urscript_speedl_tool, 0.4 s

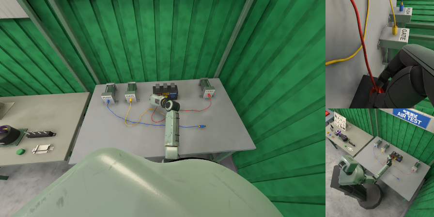R -37 734 625, 12 59 80, -99 0 14, 3, tips 21 40 148, 23 69 149, 8 54 76, -14 52 67. Base. Head 43 54. Camera 790, 0 81 59, 100 0 0

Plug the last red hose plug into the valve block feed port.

speedl(in_tool([0.021, -0.006, -0.028, 0.00, 0.00, 0.00]), a=5)
rq_move(255)
set_thumb([0.000, 0.000, 0.000])
set_index([0.000, 0.000, 0.000])
set_middle([0.000, 0.000, 0.000])
set_ring([0.000, 0.000, 0.000])
set_base([0.001, 0.000, 0.000])
set_head([0.00, 0.00])
